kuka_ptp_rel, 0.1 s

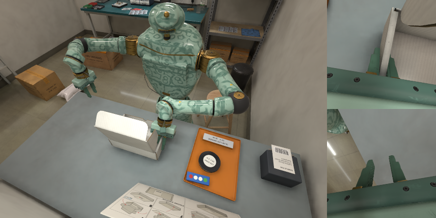R joints 115 64 -85 112 144 -125 5, 484 -313 943, 0 2 -100, 100 -3 -1, 33. L joints 108 39 -99 115 87 -95 114, 579 161 843, 49 6 -87, 10 -100 -2, 9. Torso joints 185. Base. Camera 892 339 1534, -59 -29 -75, -42 91 -3

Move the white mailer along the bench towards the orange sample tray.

R: PTP_REL {A1 0.02, A2 0.04, A3 0.01, A4 0.05, A5 0.01, A6 0.00, A7 0.01}
L: PTP_REL {A1 0.03, A2 0.00, A3 -0.01, A4 0.05, A5 0.01, A6 -0.03, A7 0.05}
L: GRIP(0.0)
SET_base({forward -0.8, left 4.6, turn_left -0.07})
